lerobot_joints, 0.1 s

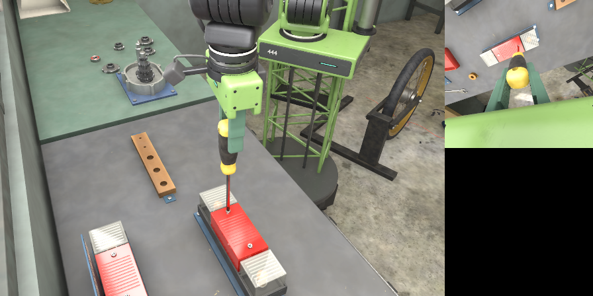R joints -10 42 72 0 66 55, 979 169 1180, 0 0 -100, -71 -71 0, 30. Torso joints 706. Base. Camera 1406 380 1566, -68 -36 -64, -47 88 0
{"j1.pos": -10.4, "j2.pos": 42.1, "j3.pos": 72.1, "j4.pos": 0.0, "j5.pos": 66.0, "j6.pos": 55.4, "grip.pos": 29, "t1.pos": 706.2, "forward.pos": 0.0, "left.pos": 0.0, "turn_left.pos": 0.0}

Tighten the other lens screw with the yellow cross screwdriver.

{"j1.pos": -10.5, "j2.pos": 42.2, "j3.pos": 72.1, "j4.pos": 0.0, "j5.pos": 65.8, "j6.pos": 75.9, "grip.pos": 20, "t1.pos": 706.0, "forward.pos": 0.0, "left.pos": 0.0, "turn_left.pos": 0.0}
